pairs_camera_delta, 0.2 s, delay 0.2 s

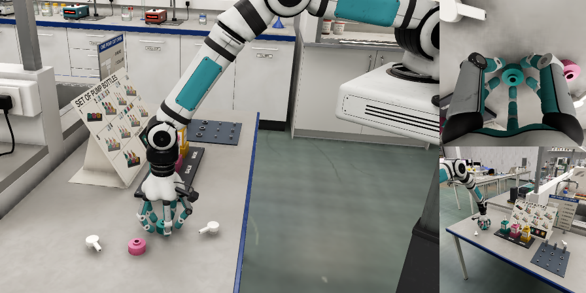R -143 196 1040, -4 91 42, -100 -5 1, 54, tips 0 -35 146, 34 -11 146, 21 28 146, -21 28 146, -33 -11 146. Base. Camera 633, 4 -91 -42

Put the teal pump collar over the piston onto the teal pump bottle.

position x=+0 y=+4 z=+1 rotation rx=+0.0 ry=+0.0 rz=+0.1 grip=-5 thumb thumb_x=+0 thumb_y=+4 thumb_z=+0 index index_x=-4 index_y=+1 index_z=+0 middle middle_x=-2 middle_y=-3 middle_z=+0 ring ring_x=+2 ring_y=-2 ring_z=+0 little little_x=+3 little_y=+2 little_z=+0 | base forward=+0 left=+0 turn_left=+0.0
